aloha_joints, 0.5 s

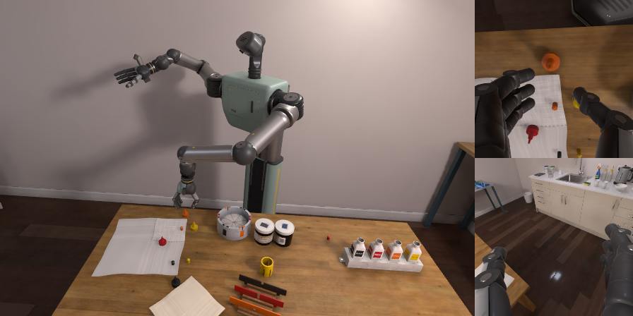R joints 87 126 -57 135 -47 -9 -155, 437 -560 608, 92 -22 -34, -22 -97 3, 126, tips 0 -75 145, 23 74 147, 0 74 147, -23 74 147. L joints 71 4 -98 78 -73 -18 103, 476 -63 89, 4 -6 -100, -50 86 -8, 51, tips 0 35 145, 23 -33 146, 0 -34 147, -23 -33 146. Torso joints 831. Base. Camera 1212 829 1007, -69 -54 -49, -64 77 5
[1.232, 0.061, -1.706, 1.363, -1.267, -0.321, 1.797, 0.40, 0.000, 0.035, 0.145, 0.023, -0.033, 0.146, 0.000, -0.034, 0.147, -0.023, -0.033, 0.146, 1.519, 2.195, -1.001, 2.351, -0.814, -0.154, -2.697, 1.00, 0.000, -0.075, 0.145, 0.023, 0.074, 0.147, 0.000, 0.074, 0.147, -0.023, 0.074, 0.147, 0.831, 0.000, 0.000, 0.000]

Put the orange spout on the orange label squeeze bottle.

[1.202, -0.032, -1.739, 1.255, -1.251, -0.321, 1.844, 0.41, 0.000, 0.035, 0.145, 0.023, -0.034, 0.146, 0.000, -0.033, 0.147, -0.023, -0.033, 0.147, 1.519, 2.195, -1.000, 2.351, -0.815, -0.154, -2.696, 1.00, 0.000, -0.075, 0.145, 0.023, 0.074, 0.147, 0.000, 0.074, 0.147, -0.023, 0.074, 0.147, 0.831, 0.000, 0.000, 0.000]
